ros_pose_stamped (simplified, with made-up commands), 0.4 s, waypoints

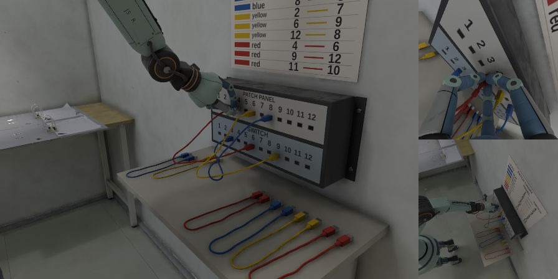R 664 97 217, 84 0 -54, 26 -88 40, 6, tips 0 -15 145, 4 1 144, -13 7 145. Base. Camera 126 -531 414, 55 76 -34, 80 -59 -3
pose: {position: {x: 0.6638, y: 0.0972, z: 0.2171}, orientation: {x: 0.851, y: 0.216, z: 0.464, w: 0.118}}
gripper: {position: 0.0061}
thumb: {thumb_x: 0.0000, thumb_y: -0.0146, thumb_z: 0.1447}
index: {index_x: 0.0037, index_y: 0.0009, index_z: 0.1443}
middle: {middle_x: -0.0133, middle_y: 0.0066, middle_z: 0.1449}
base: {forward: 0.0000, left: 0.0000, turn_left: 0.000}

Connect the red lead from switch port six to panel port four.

pose: {position: {x: 0.6582, y: 0.0966, z: 0.2154}, orientation: {x: 0.843, y: 0.213, z: 0.477, w: 0.124}}
gripper: {position: 0.0080}
thumb: {thumb_x: 0.0000, thumb_y: -0.0166, thumb_z: 0.1447}
index: {index_x: 0.0056, index_y: 0.0024, index_z: 0.1443}
middle: {middle_x: -0.0153, middle_y: 0.0072, middle_z: 0.1449}
base: {forward: 0.0002, left: 0.0000, turn_left: 0.000}
